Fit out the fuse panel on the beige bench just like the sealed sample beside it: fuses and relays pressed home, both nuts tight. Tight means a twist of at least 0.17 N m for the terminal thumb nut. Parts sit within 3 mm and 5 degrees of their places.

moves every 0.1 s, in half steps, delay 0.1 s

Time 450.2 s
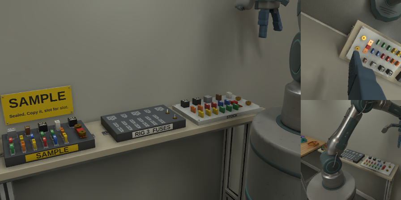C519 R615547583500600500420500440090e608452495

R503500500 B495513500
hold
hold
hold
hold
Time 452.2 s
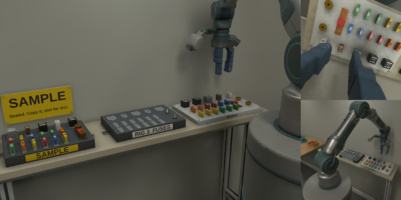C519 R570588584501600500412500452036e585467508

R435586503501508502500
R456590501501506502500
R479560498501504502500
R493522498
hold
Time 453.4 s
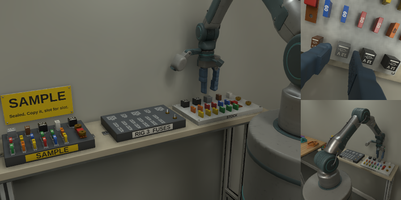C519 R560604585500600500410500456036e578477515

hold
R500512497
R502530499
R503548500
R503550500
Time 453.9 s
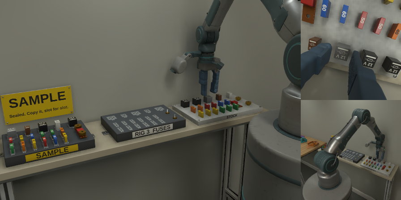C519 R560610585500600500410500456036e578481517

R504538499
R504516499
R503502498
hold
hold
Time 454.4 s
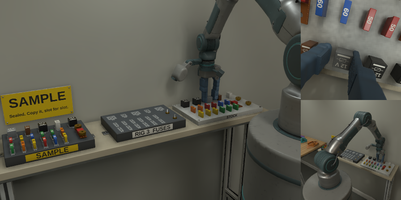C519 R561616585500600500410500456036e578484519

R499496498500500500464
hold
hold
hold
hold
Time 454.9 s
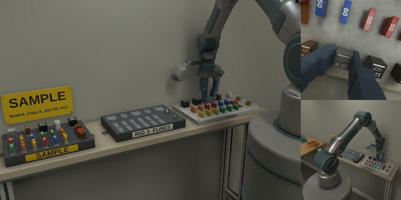C519 R561616586500600500410500456026e578484519

hold
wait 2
R500452497
R494410495
R467402480
R435436463
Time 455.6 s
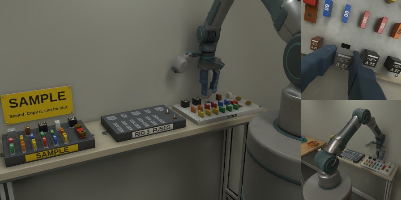C519 R559603584499600500410499456026e578476514

R408470454
R397488449
R395496446500500500500
R397496445
R397498445
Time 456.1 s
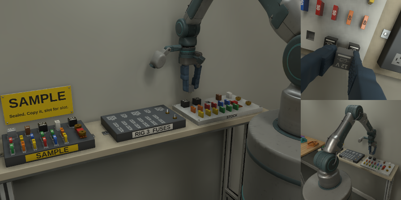C519 R534599572501600500410501456026e565472506

R394498445
R394498445
R395498446
R397496445
R395496446
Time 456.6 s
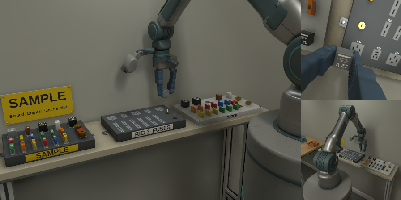C519 R507599558501600500410501456026e551474499

R397496445
R396498448
R396498448
R396498448
R398498447
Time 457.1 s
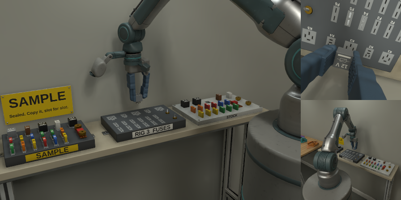C519 R481599545501600500410501456026e538479491

R401500447
R417514455
R435528466
R466536481
R488534494
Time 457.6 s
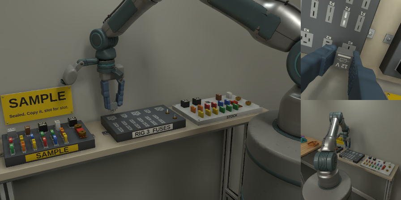C519 R461604534501600500410501456026e527489487

R502520499
hold
hold
hold
hold
R504496502
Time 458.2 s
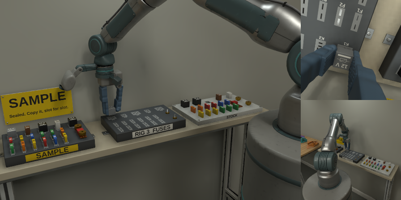C519 R461607534500600500410500456026e526490487

R506496501
R506496501
hold
hold
R501500502
R501504504
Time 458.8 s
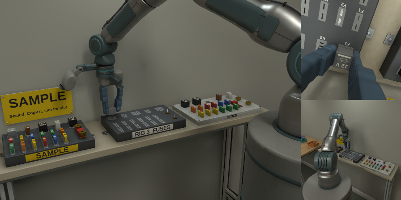C519 R461607535500600500410500456026e526490488

R501504504
R503504500
R503508498
R503514498
R503510500
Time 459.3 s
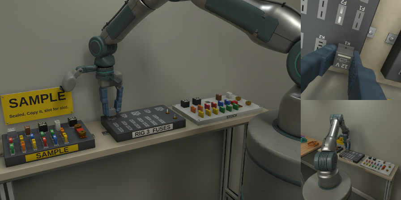C519 R461610535500600500410500456026e525492488

R503504500
hold
hold
R503514500
R503524500
R503524500
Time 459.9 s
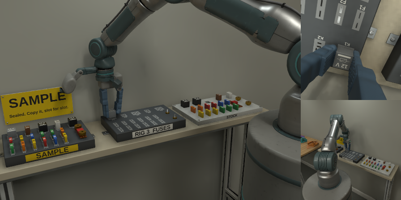C519 R461611535500600500410500456026e525494489

hold
hold
R503518500
R503520500
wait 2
R503508500
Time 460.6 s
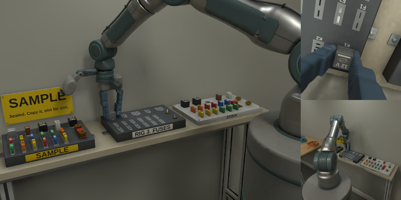C519 R461612535500600500410500456026e524495489

R503498500501500502510
R503496500
hold
hold
hold
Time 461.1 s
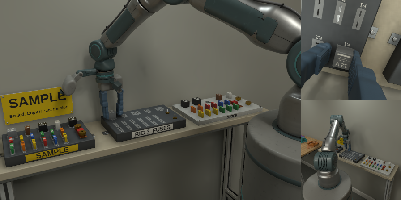C519 R461612535500600500410500456037e525493488

hold
hold
R503458498
R502428499
R506434501
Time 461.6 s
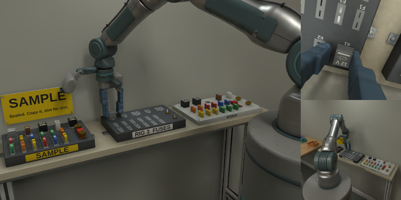C519 R461603535499600501410500456037e527489487

R518476504
R548498521
R580498540
R604496549
R610496550500500500487
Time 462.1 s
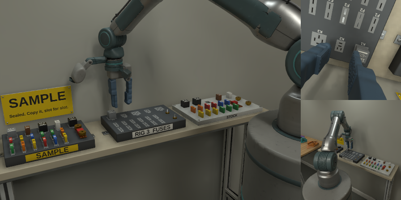C519 R477602544499600500410500456037e534482491

R610496550
R610498550
R610498550
R608498551
R608498551
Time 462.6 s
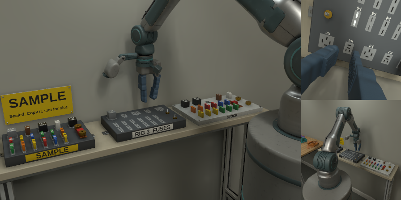C519 R501602556499600500410499456024e548476498

R608498551
R610496550
R610498550
R607498550
R607498550
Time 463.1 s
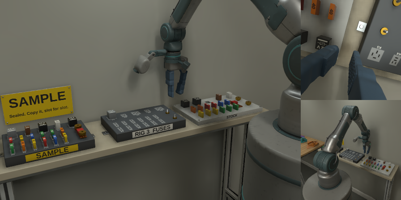C519 R531602571499600500410499456024e562474506

R607496550
R608496551
R607498550
R607500550
R606504548
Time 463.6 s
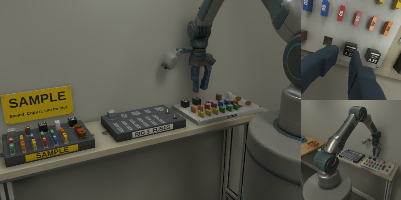C519 R556602583499600500410499456024e577475513

R602510546
R584518539
R560526527
R532518513
hold
